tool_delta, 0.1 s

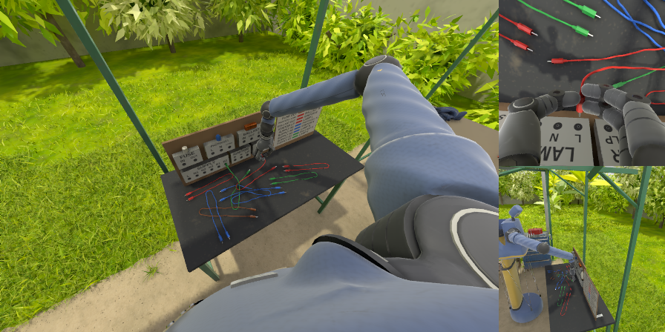R 89 800 766, -3 100 4, -86 0 -50, 1, tips 0 -14 159, 15 8 160, -15 11 161. Base. Head -23 49. Camera 910, 0 76 65, 100 0 0

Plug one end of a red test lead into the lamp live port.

R477500513500500499499t500521485i500483488m500481488 B500500500
